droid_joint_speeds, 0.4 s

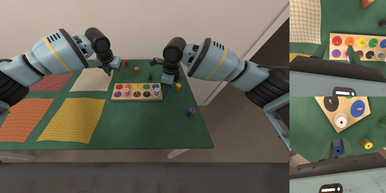R joints 111 25 -80 90 83 -96 -8, 543 -109 100, 0 0 -100, 95 -31 0, 31. L joints 115 30 -83 81 76 -84 42, 641 171 120, 26 -3 -97, -15 -99 0, 61. Torso joints 384. Base. Head 0 52. Camera 198 0 480, 62 0 -79, 0 -100 0

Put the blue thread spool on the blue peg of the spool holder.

[0.02, -0.32, 0.03, -0.66, -0.07, 0.02, 0.30, 0.75, 0.00, 0.00, 0.00, 0.00, 0.00, 0.00, 0.00, 0.45, 0.000, 0.000, 0.000, 0.000, 0.00, 0.00]
